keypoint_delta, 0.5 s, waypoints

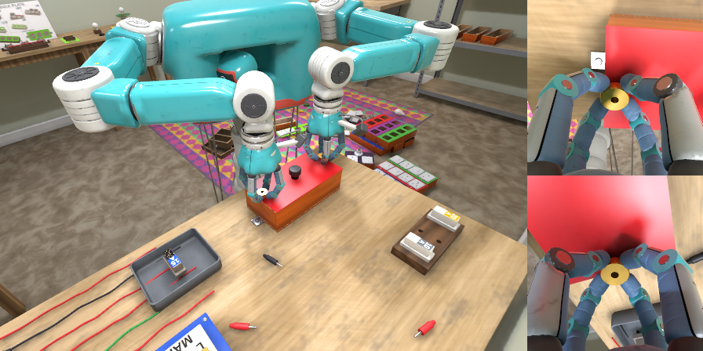R -27 405 453, 0 100 0, -41 0 -91, 17, tips 0 -15 122, 15 0 121, 0 15 121, -15 0 121. L 121 405 576, 0 100 1, -3 1 -100, 18, tips 0 15 123, 16 0 123, 0 -16 123, -16 0 122. Base. Camera 481, -4 62 78, 100 6 0

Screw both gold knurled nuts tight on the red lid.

R500498501508500464493500534t500529477i461500464m500461465r539500464 L500499501480500530522500469t500479487i473500482m500530480r529500481 B500500500
